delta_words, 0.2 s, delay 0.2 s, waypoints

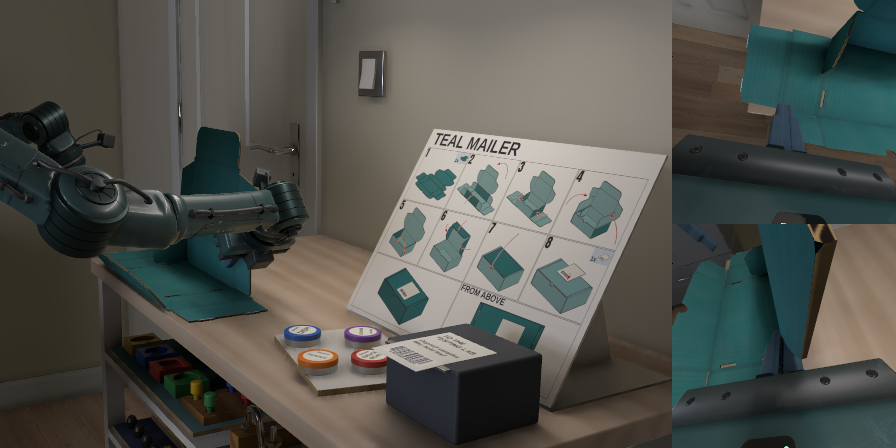R -161 303 1305, -43 52 74, 86 -1 50, 2. L -415 287 1472, 38 90 21, 47 1 -88, 0. Base. Camera 1204, 0 18 98, 100 -1 0

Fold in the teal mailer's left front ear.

R down 2 near 1 tipaway 0 close 2 L left 30 down 30 near 30 ccw 1 open 1 B500500500
